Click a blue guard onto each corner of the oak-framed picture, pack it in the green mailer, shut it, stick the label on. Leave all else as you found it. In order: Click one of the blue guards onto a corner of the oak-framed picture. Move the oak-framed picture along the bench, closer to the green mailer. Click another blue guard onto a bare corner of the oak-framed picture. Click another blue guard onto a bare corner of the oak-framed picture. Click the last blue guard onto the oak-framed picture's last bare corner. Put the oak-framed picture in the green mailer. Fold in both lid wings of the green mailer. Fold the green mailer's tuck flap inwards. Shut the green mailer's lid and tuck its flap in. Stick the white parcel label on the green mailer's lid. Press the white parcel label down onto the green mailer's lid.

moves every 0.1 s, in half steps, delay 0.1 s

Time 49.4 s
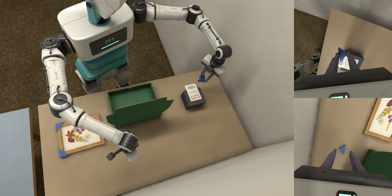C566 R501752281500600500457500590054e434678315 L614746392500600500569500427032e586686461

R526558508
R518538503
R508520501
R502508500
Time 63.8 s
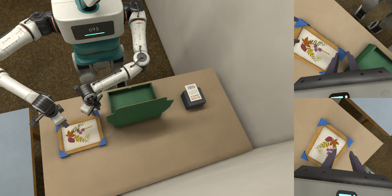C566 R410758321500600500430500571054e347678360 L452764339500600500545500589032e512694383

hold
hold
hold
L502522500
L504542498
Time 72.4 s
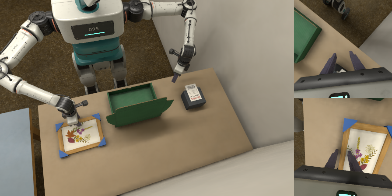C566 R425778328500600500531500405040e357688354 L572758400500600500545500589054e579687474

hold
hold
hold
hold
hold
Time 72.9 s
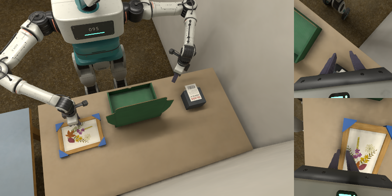C566 R425778327500600500531500405022e357688354 L572758400500600500545500589054e579687474

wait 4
R500496502
R500482502
R500462500
R502446496
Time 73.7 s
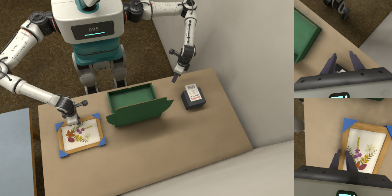C566 R424777328500600501531501405022e357688354 L572758399500600500545500589054e579687474

R495436508
R486432523
R473440546e456470523
R459454570e446472533
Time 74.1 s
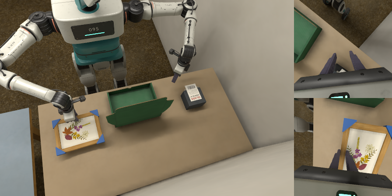C566 R423764330500600500531500405022e354683356 L572758399500600500545500589054e579687474

R466464586
R488466593
R524470588500500500500
R561480574
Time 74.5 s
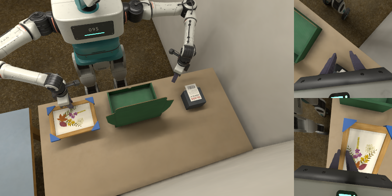C566 R417755348500600500530500405022e344678362 L572758400500600500545500589054e579687474

R588488560
R599492548e601482456
R604492541e609486463
R604494535e608492471
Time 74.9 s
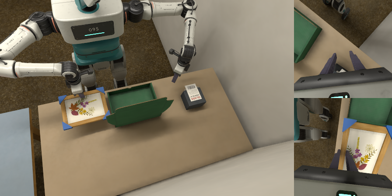C566 R434752362499600501530501405022e360675354 L573758399500600500545500589054e579687474

R606498531e611494481
R606498527498502498500e613492491
R606498527
R606498527
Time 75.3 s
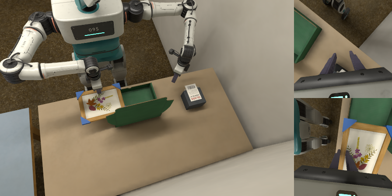C566 R457752369498600501530501405022e386673349 L572759400500600500545500589054e579687474

R606498527
R607498525
R605502525
R603506525
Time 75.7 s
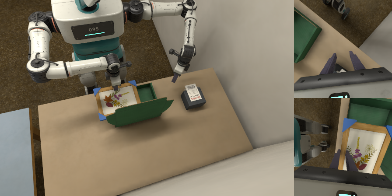C566 R480752375498600501529502404022e410675352 L572758399500600500545500589054e579687474

R585510519
R555516512
R526516502
R508510499
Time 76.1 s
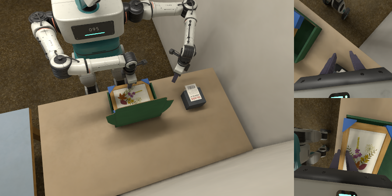C566 R498755380499600501529501404022e427678360 L573758400500600500545500589054e579687474

R500504496
hold
R500500498
R500498498496500498500
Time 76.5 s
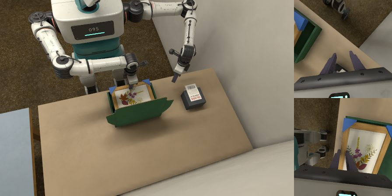C566 R499757380499600501529501404022e428679360 L572758400500600500545500589054e579687474

hold
hold
R500498500
R502504494
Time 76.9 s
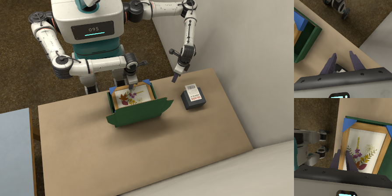C566 R499757380500600500529500404022e428679360 L572758400500600500545500589054e579687474

R505514482
R508522474
R508530476
R505536484
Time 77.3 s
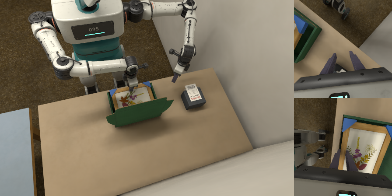C566 R500760377500600500530500404022e428681360 L572758400500600500545500589054e579687474

R503540492
R500542498
R500542498
R502536498
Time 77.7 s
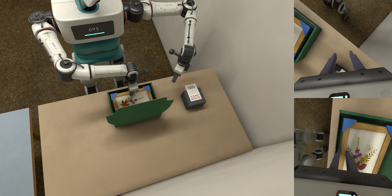C566 R501769374500600500530500404022e429686360 L572758400500600500545500589054e579687474

R500528500
R500516500
R500506498
R500502498
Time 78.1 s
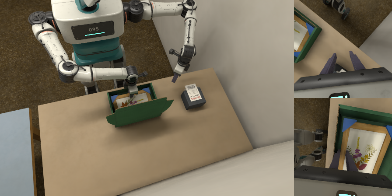C566 R501776374500600500529500404022e429690360 L572758400500600500545500589054e579687474

R500502500
hold
hold
hold
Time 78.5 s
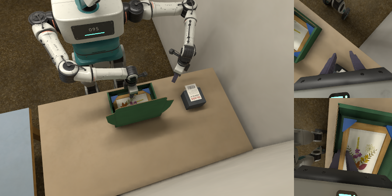C566 R501777374500600499529499404022e430690361 L572758400500600500545500589054e579687474

R500500500502500500510 L500500500500500498472
R500500500502500500507
hold
hold
hold
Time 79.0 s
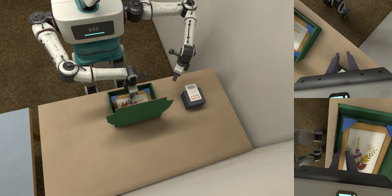C566 R501777374500600499529499404022e430690361 L572758400501600500545500589026e579687474

hold
R500488502 L500486496500498502500
R500464500 L501464490500494502500
R498440500 L499440480500490500500
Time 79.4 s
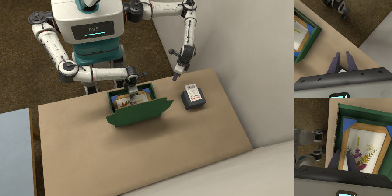C566 R501776374500600500529500404029e429690360 L572757399500600500545500589026e579687474

R498426500 L500420474500486498500
R486424493 L498408472500484500500
R469426482 L498402470500482500500
R448432471 L498402470500480500500
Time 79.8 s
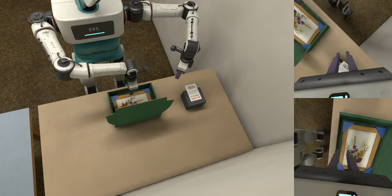C566 R500761374500600500529500404029e427682359 L572741394500600500536500593026e580686468

R428442459 L498402470500480500500
R423452457 L500408470500480500500
R428456461 L498418472502482500500e495456456
R432460462 L498422472502482500500e490432465
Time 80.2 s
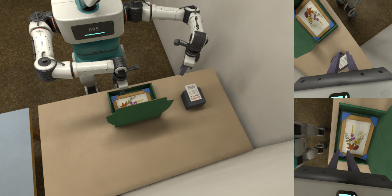C566 R486748366501600500529499404029e412674353 L572719387500600499521501598026e580683456

R429456455 L500414466500480500500e484422467
R423454449 L499412458498478500500e476416460
R426454439 L498418444498478498500e469420448
R430458433 L498438432500478498500e462434435
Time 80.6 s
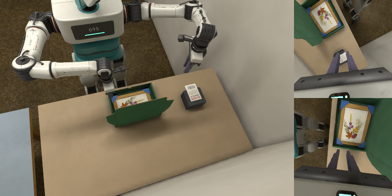C566 R470738356501600500529499404029e394669350 L572701380499600500506500600026e577667447

R443464420 L497492424500480500500e466454442
R458472409 L499544426498480500500
R480482401 L500576436498480498500
R499492396 L501592448498480498500
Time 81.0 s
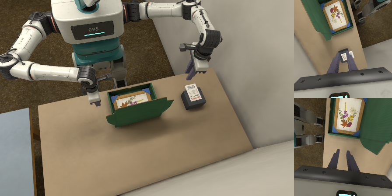C566 R457730339501600500529500404029e383668350 L571697364500600500490500599026e570657434

R513498399498500502500 L499594452498482500500
R524500409 L499592456498484500500e498526474
R537498448 L491586455498486500500e494522470
R545498489 L481576459498488500500e492522469
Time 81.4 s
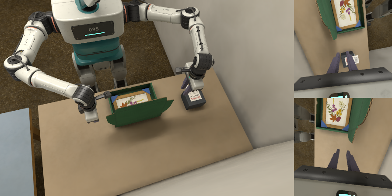C566 R459728317500600501529501404029e392669350 L571718353500600500476500597026e569663427

R532500504 L468544470
L461512481
R500502500 L473498490
L490500497
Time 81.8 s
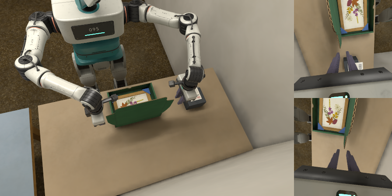C566 R465728316500600500529500404029e399669351 L565728346501600499470501596026e567666422

R502502500 L502504500
hold
hold
hold
